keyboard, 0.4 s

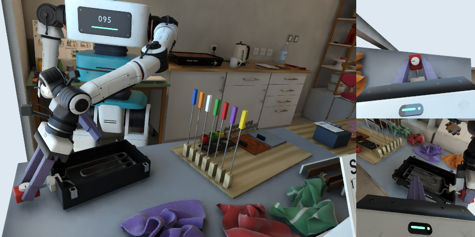R -221 373 676, 71 57 -41, -50 0 -87, 0. L -337 436 475, -38 86 -33, -65 0 76, 39. Base. Camera 1241, 4 38 92, 99 -11 0

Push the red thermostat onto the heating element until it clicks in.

R> a1 f9 L> d7 w7 x39
